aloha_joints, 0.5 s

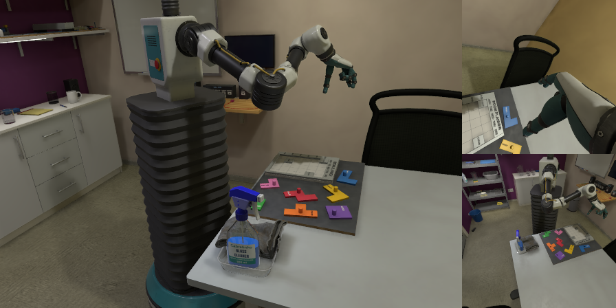R joints 8 64 123 42 -81 42, 454 -429 383, 6 -5 -100, 97 -25 7, 96, tips 15 -12 123, 24 105 124, 6 106 125, -10 40 66, -21 39 60. Torso joints 444. Base. Camera -603 -1260 664, 51 77 -38, 82 -57 -5
[0.132, 1.117, 2.152, 0.730, -1.422, 0.737, 1.00, 0.015, -0.012, 0.123, 0.024, 0.105, 0.124, 0.006, 0.106, 0.125, -0.010, 0.040, 0.066, -0.021, 0.039, 0.060, 0.444, 0.000, 0.000, 0.000]

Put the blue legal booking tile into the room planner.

[0.162, 0.899, 2.148, 0.573, -1.571, 0.705, 1.00, 0.015, -0.012, 0.123, 0.023, 0.106, 0.124, 0.006, 0.106, 0.125, -0.011, 0.040, 0.066, -0.021, 0.039, 0.060, 0.444, 0.000, 0.000, 0.000]
